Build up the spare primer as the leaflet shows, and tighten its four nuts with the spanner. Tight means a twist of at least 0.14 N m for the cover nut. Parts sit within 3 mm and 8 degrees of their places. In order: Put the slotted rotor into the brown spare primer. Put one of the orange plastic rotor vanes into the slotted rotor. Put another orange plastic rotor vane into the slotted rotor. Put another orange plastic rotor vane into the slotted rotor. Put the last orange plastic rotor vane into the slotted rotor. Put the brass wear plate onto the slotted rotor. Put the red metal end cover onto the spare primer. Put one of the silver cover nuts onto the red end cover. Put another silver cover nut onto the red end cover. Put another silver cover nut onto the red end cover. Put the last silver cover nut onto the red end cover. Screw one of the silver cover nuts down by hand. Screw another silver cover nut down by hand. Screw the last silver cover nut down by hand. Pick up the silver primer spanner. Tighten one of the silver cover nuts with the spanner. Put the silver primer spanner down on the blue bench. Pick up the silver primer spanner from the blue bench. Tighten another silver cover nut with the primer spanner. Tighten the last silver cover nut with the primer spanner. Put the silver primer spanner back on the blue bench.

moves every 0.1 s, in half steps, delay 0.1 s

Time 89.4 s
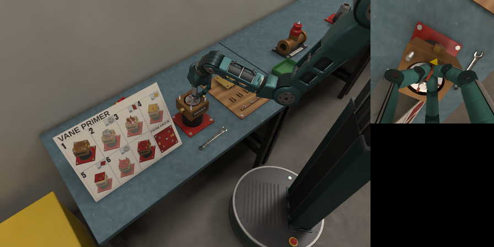C552 R509700447496600506559507419004t500488653i508504652m491505651e583654406

R500502500i494491496m501494499
Ri495491495m501494498
Ri495491495m501494498
Rt500509496i496494497m500496499
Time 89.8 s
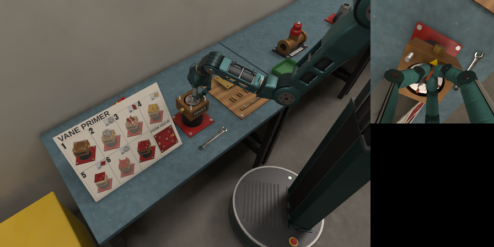C552 R509700447496600506559507419004t500488653i507504652m491505651e583654406

Rt500503499i499498499m500499500
Rt500499500i501500500m499500500
Ri501501500m499501500
Rt500499499i502501500m498501500
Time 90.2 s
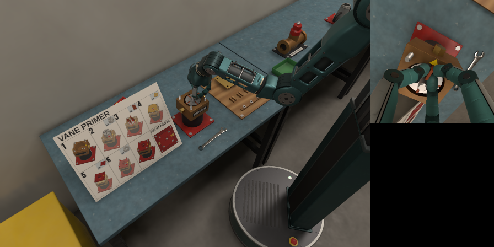C552 R509700447496600506559507419006t500486653i508505652m491505651e583654406

Rt500498499i502501500m497502500
Rt500495499i507504500m493504501
Rt500489499i512507500m487508501
Rt500486500i515509500m480512501
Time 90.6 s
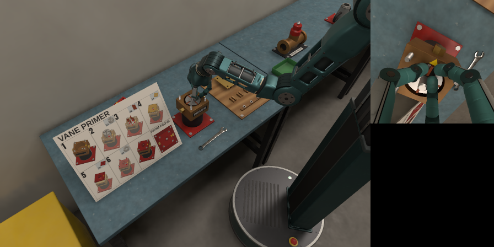C552 R509700447496600506559507419019t500481652i514508652m485509651e583654406

Rt500484500i517510500m475514500
Rt500483500i517510500m472516498
Rt500485500i515509500m486508500
Rt500484501i512507501m497502501
